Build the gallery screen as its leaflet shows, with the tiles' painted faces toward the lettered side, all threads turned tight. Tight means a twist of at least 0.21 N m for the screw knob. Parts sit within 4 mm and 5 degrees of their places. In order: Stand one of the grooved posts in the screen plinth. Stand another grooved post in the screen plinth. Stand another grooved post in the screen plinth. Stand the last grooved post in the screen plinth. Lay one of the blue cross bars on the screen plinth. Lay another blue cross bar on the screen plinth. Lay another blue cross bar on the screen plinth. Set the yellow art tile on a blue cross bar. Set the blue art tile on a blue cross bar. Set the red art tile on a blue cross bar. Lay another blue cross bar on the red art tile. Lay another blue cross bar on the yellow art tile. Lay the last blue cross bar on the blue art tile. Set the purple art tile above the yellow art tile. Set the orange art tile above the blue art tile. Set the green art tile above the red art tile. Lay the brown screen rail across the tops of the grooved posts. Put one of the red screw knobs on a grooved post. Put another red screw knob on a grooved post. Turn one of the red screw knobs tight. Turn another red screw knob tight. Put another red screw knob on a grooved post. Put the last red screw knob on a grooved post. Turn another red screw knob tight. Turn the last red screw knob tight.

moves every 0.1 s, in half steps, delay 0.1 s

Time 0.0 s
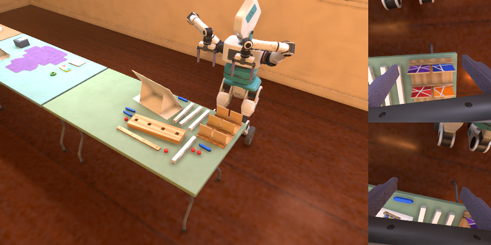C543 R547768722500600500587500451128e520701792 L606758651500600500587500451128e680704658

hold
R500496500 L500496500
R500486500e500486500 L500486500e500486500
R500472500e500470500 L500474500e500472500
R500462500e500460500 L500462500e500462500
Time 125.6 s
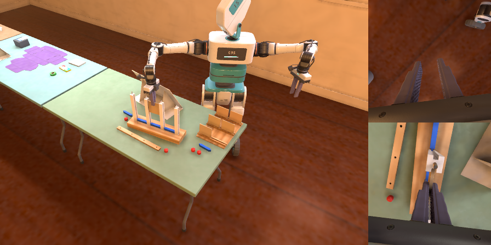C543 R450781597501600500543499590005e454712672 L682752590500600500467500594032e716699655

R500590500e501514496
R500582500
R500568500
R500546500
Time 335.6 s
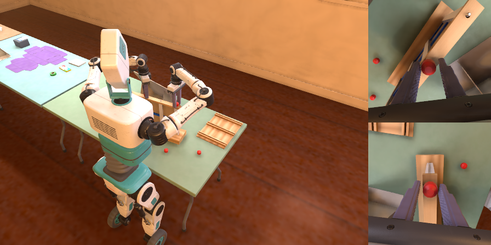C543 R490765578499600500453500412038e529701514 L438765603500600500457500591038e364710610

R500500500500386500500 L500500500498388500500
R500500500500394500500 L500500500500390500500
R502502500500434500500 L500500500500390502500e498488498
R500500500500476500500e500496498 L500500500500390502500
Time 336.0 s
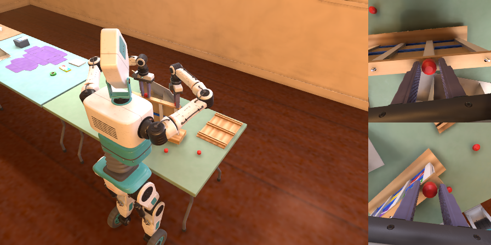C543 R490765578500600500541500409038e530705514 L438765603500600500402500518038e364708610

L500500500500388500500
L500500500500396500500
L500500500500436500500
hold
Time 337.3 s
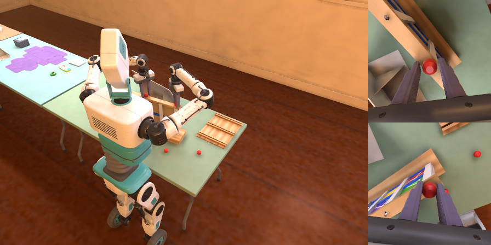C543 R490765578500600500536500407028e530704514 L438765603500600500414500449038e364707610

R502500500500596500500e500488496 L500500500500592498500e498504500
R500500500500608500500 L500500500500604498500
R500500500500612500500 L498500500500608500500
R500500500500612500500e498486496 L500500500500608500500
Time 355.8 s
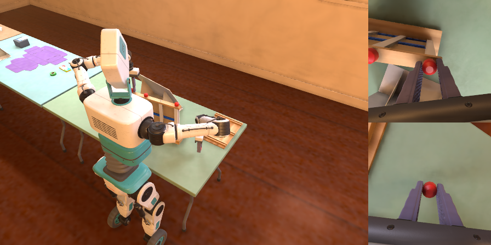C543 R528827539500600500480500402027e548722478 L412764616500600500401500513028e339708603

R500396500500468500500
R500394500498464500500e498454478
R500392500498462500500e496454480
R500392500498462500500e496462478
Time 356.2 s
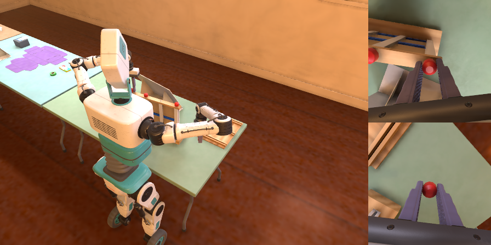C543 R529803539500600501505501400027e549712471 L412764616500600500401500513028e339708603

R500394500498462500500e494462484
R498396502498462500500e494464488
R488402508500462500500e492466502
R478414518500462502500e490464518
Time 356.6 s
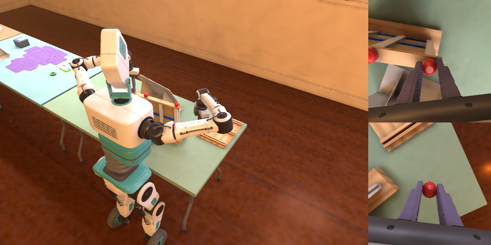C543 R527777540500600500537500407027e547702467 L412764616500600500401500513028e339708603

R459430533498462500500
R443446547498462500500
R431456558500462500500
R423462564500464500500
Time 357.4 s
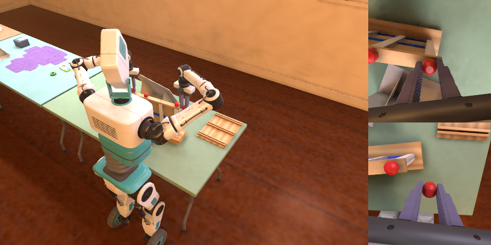C543 R500757562500600499580499440027e537690494 L412764616500600500401500513028e339708603

R421464564502462500500e446486575
R423464564500464502500e440488573
R423464564500464502500e432490571
R423466562502462500500e427492566
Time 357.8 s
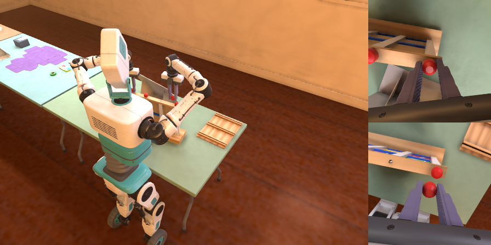C543 R481748578500600499595500469027e521686515 L412764616500600500401500513028e339708603

R427476558502462500500e427498558
R435488553502464500500e433504551
R451508539502466500500
R469524527502472500500
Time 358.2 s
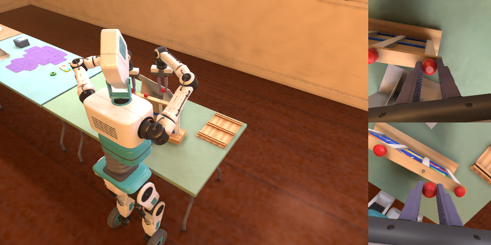C543 R467744588500600499600500494027e508686524 L412764616500600500401500513028e339708603

R486530514502480500500
R496526504500488500500
R502514500500494500500
R500506498
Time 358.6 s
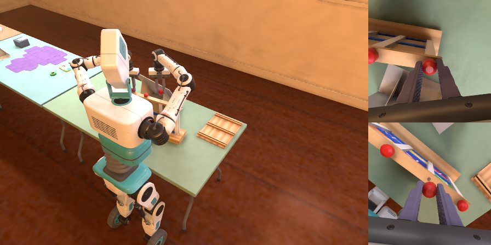C543 R464750591500600499600500508027e505690528 L412764616500600500401500513028e339708603

hold
hold
R500520500
R498542498
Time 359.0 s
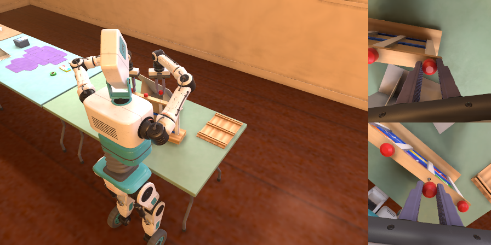C543 R464752591500600499600500508027e506691529 L412764616500600500401500513028e339708603

R498552498e512518500
R498548498502500502500e510514502
R498528498
R500508500
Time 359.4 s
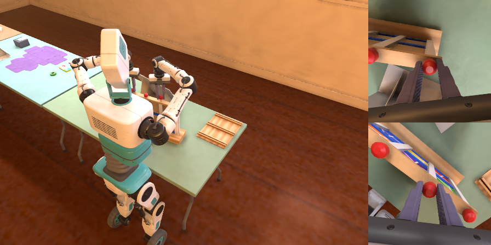C543 R464761590500600500600500508027e507694529 L412764616500600500401500513028e339708603

hold
R500500500
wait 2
R500502500
R500508498
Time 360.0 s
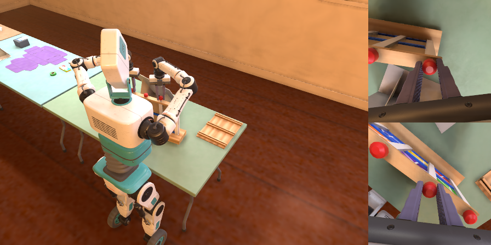C543 R464762590499600500600501508027e508694529 L412764616500600500401500513028e339708603

R500514498
R500510500
hold
hold
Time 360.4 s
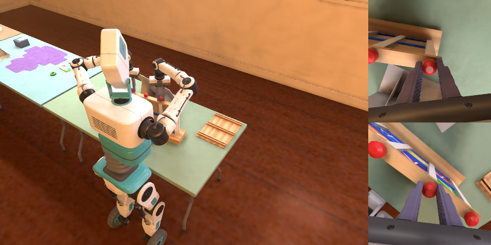C543 R464764590499600500600501508027e508696529 L412764616500600500401500513028e339708603

hold
hold
R500500500500546500500 L500500498500548500500
R500502502500594500500e494486498 L500502498500598500500
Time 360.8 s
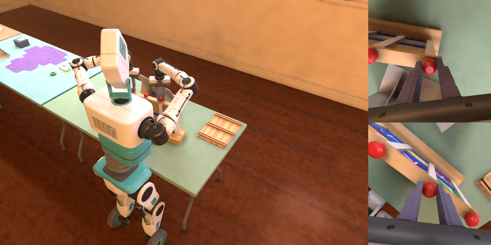C543 R464764590499600500600501503027e508695529 L412764616500600500402500518028e339708603

R500502502500610500500 L500502500500614500500
R500502502500610500500e492480496 L500502500500614500500
R500502500500610500500 L500502500500614500500
R500502500500610500500e490480496 L498502500500614500500e500500500
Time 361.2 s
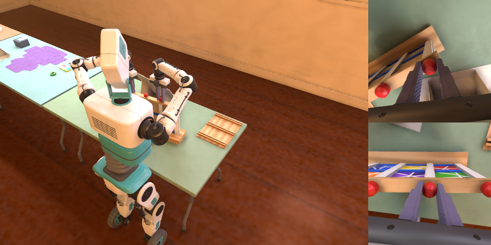C543 R464764590500600500577500436027e507692529 L412764616500600500440500580028e339709603

R500502500500610500500 L498502502500614500500
R500502502500612500500e488480496 L500502502500616500500
R502502502500612500500 L500502502500616502500
R502502502500610500500e486478496 L500502500500616500500
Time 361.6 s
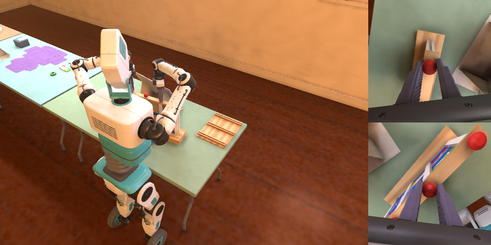C543 R464764590500600500504500400027e505688528 L412764616501600499523500597028e339710603

R502502500500610500500 L500502500500614500500
R500502500500610502500e486478494 L498502500500614500500e500500500
R500502500500610500500 L500502502500616500500
R500502500500610500500e480476496 L500502502500616500500
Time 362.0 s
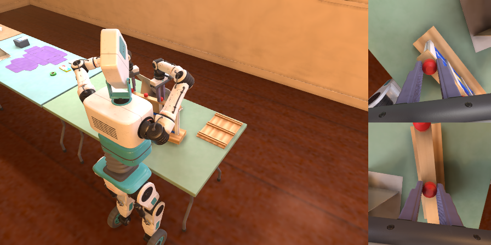C543 R464764590500600500421500439027e501682526 L412764616500600499594500535028e339711603

R502502500500612500500 L500502500500614500500
R502502500500612500500 L500502500502614500500
R500502500500610500500e494494498 L500502502500616500500e498502500
R500502500500602500500e504504500 L500502502500608500500
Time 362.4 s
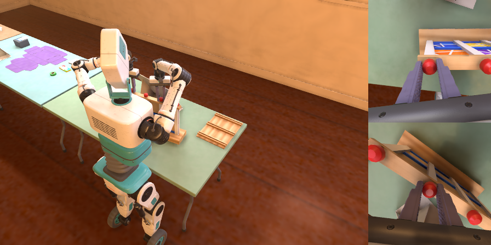C543 R464764590500600500400500508027e498678525 L412764615500600500592500460028e339712604

R502502500500568500500 L500502502500570500500
R502502500500530500500 L500502502500532500500
R500502502500514500500 L500502502500514500500
R500502502500510500500 L500502500500510500500
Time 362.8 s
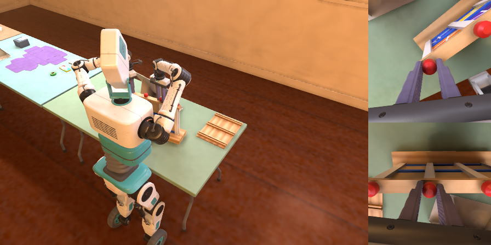C543 R464764590500600500418500557027e498679525 L412764616500600499557499418028e339712603

R500502500502510500500 L500502500500510500500
R500502500502508500500 L500502502500510500500
R502502502500508500500 L500502502500508500500
R502502502500510500500 L500502502500508500500
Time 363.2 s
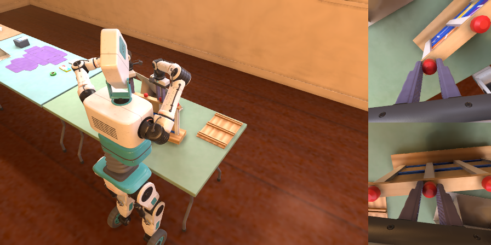C543 R464764590500600500423500563027e498678525 L412764616500600499550499413028e339712604

R500502500500510500500 L500502500502510500500
R500502500500510500500e506506500 L500502500502510500500
R500502500500508500500e508508502 L500502502500510500500
R500502502500508500500e508508502 L500502502500510500500
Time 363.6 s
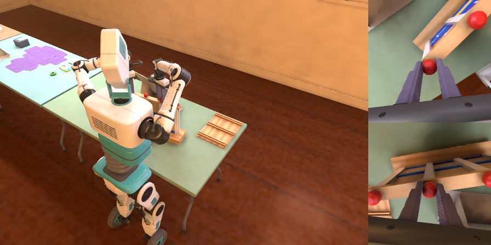C543 R464764590500600500428500569027e498678525 L412764615500600500543500410028e339713604

R500502502500510500500e504504500 L500502502500510500500
R500502500500510500500 L500502502500510500500
R500502500500510500500 L500502502500510500500
R500502500500510500500 L500502500502510500500
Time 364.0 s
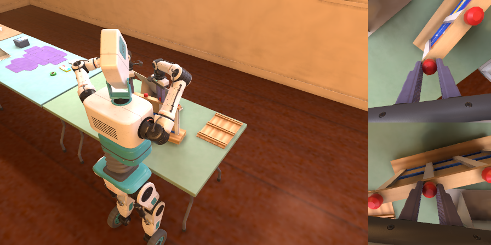C543 R464764590500600500434500575027e499679526 L412764616500600499535499406028e339713604

R500502500500508500500 L500502500502510500500
R500502500500508500500 L500502502500510500500
R500502502500510500500 L502502502500510500500
R500502502500510500500 L506500498502512502500e516536510
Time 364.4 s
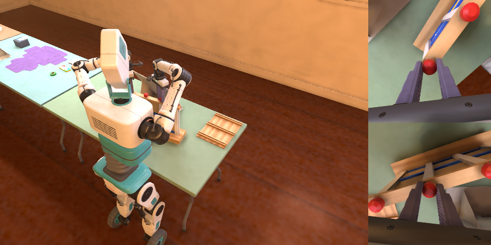C543 R464764590500600500439500579027e498679525 L412764616500600499528499404028e339713604

R500502500500510500500e498498500 L506498498502512502500e528574515
R500502500500514500500e498494498 L496500502500506498500e524588511
R500502500500548500500e502500500 L494502502498500498500e512562502
R500502500500582500500 Le506524500
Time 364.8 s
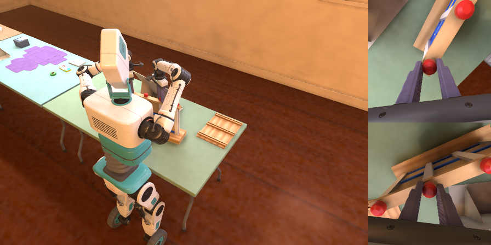C543 R464764590500600500447500585027e498678525 L412764616500600500521500402028e343726605

R500502500500564502500
R500502500502524500500
R500502500502504500500
hold
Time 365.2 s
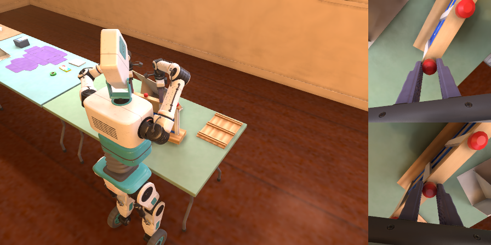C543 R464764590500600500485500599027e497677525 L411764616500600499521499402028e344729605

hold
R500502502500498500510 L500502502500500500510
R500502502500494500500 L502502502500496500500e498490500
R500502502500480500500 L502502502500484500500e496482500
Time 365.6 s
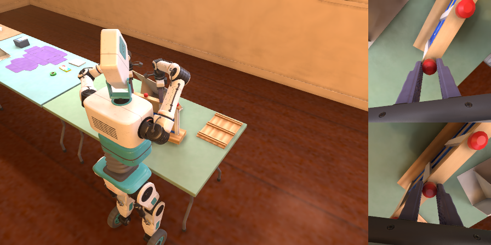C543 R464764590500600500485500599027e497677525 L411764616500600500521499402028e344729605

R500500502500462500500 L500502502500466500500e488474498
R500498502500432500500 L500502500500430500500e482458496
R502498500500402500500 L500498500500400500500e484458496
R502500500500388500500 L500498500500388500500
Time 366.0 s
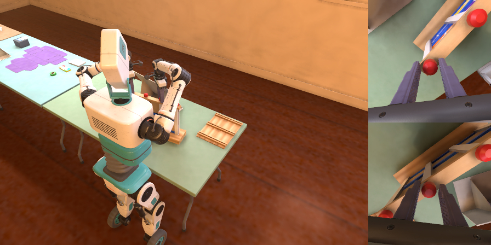C543 R464764590500600500447500585037e500680526 L412764616500600499558500418038e341720605

R500502500500384500500 L500500500500386500500
R498500502500384500500e518530504 L500500500500384500500e498494500
R500500502500384500500e512522502 L500500500500384500500
R500498500500386500500 L500500500500386502500
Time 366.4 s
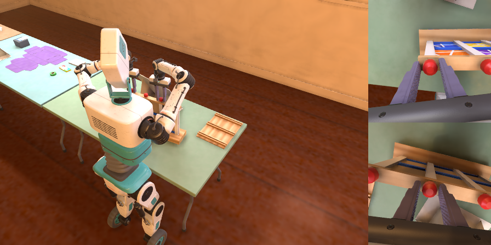C543 R464764590500600500403500524037e504685527 L412764616500600500598500481038e341720605

R500500500500386500500e512520504 L500500500500386502500
R500502500500384500500 L502500500500384500500
R498500500500384500500e508520504 L500500500500384500500
R498500500500386500500 L500500500500384500500
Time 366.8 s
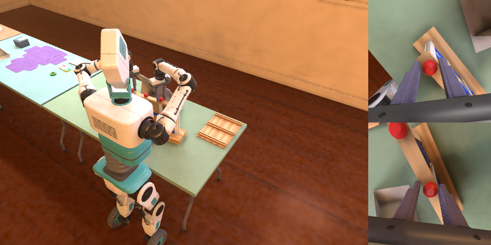C543 R464764590500600500420499440037e506690528 L412764616500600500577500563038e341719605

R500500500502386498500e508518504 L500500500500386500500e498492500
R500500500502384500500 L500498500500386500500
R500500500500384500500e506514502 L500498500500384500500
R500500500500386500500 L500500500500384500500
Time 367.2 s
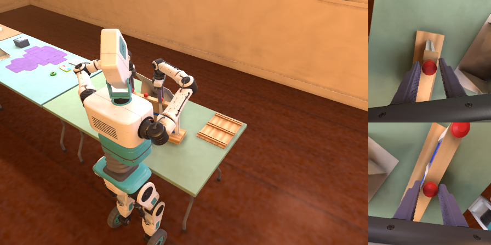C543 R464764590500600500495500400037e508695529 L412764616500600500501500600038e340718604

R500500500500386498500 L500502500500386500500
R500500500500384500500e504514502 L500500500498386500500
R500500500500384500500 L500500500498384500500
R500500500500386500500 L500500500500384500500e498490498
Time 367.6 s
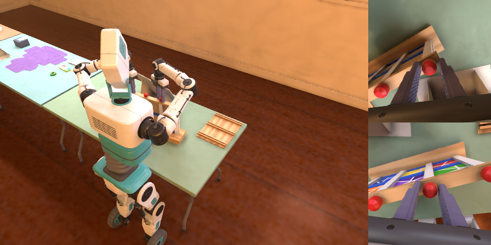C543 R464764590500600500573500432037e509698530 L412764616500600500424500565038e340718604

R500502500500386500500e502512502 L500500500500386502500
R500500500502384500500 L500498500500386500500
R500500500502392500500 L500500500500384500500
R500500500500434500500e500504502 L500502500500384500500
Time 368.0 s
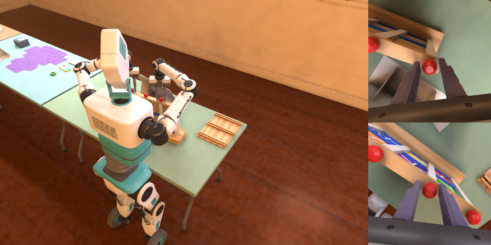C543 R464764590500600500599500513037e510701530 L412764616500600500402500483038e340716604

R500500500500478500500 L500500500500386500500
R498500500500496500500 L500498500500386500500
R500500500 L500500500500392500500
L500500500500432500500
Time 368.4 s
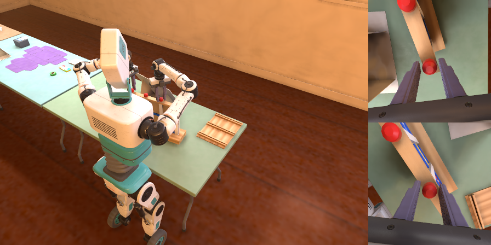C543 R464764590500600500591500542037e510702530 L412764616500600500450500413038e340716604

hold
hold
hold
R500500500500502500463 L500500500500502500462
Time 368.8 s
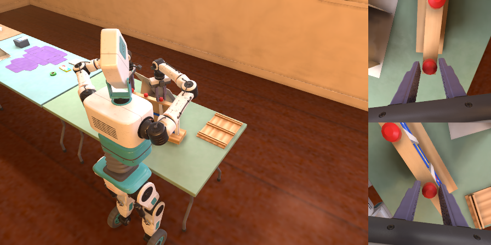C543 R464764590500600500591500542037e510702530 L412764616500600500478500402038e340716604

R500500500500506500500 L500500500500506500500
R500500500500518500500 L500500500500518500500
R500500500500536500500 L500502500500536500500
R500500500500566500500 L500502500500568500500e496494498
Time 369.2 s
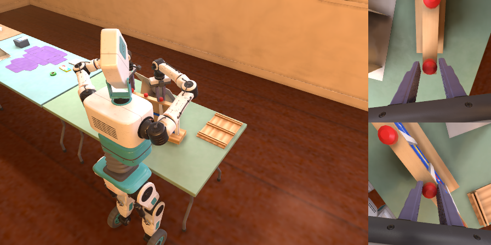C543 R464764590500600500595500532028e510702530 L412764616500600500468500405034e340716604

R500500500500594500500e496486498 L500500500500596500500
R500500500500608500500 L500500500500608500500
R500500500500610500500 L500500500500612500500
R500500500500608500500e496484498 L500500500500612500500
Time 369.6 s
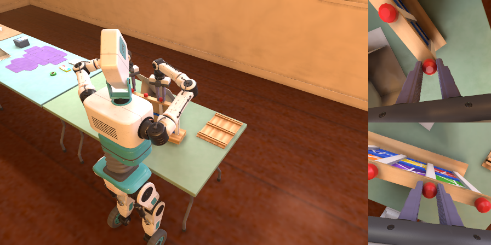C543 R464764590500600500593500462028e509700530 L412764616500600500414500450028e340716604

R498500500500608500500 L500500500500612500500
R498500500500610500500e496484496 L500500500500612500500
R500500500500610502500 L500500500500612500500
R500500500500608502500e496482496 L500500500500612500500
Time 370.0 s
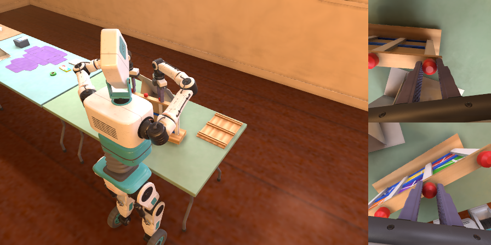C543 R464764590500600500525500403028e508696529 L412764616500600500409501542028e340717604

R500500500500608500500 L500500500500612500500
R500500500500610500500 L498500500500612500500
R500500500500610500500e492480496 L498500500500612500500
R500500502500608500500 L500500500502612500500
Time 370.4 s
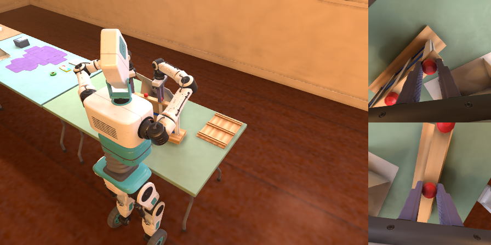C543 R464764590500600500454500411028e508693529 L412764616501600499462501592028e340718604

R500500502500608500500e490480496 L500500500502610500500e502498500
R500500502500610500500 L500500502502610500500
R500500500500610500500e490478494 L500500502502612500500
R500500500500608500500 L500500502502612500500
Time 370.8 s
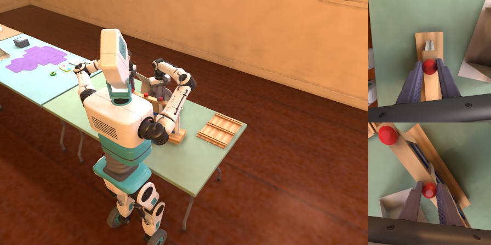C543 R464764590500600500403500474028e505689528 L412764616500600499544501590028e340718604

R500500500500608500500e488478494 L500500502502612500500
R502500502500610500500 L500500502502612500500
R502500500500610500500e484476494 L500500502500612500500
R502500500500608500500 L500500502500612500500
